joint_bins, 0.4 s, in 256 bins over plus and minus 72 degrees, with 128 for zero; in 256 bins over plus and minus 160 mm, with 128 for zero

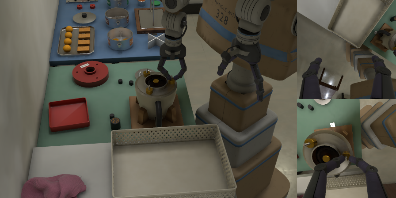R joints 113 9 -111 123 -63 9 66, 284 -110 183, 0 0 -100, -72 69 1, 8, tips 0 -12 145, 0 13 145. L joints 149 27 -119 114 -70 46 -98, 331 224 381, 0 0 -100, 0 -100 0, 126, tips 0 75 146, 0 -74 147. Torso joints 481. Base. Camera 1102 774 1103, -47 -59 -65, -78 63 0

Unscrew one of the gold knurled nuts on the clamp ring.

133 126 122 129 135 129 40 0 128 127 128 128 129 128 128 128 128 128 128 128 128 255 128 128 128 128 128 128 128 128 128 128
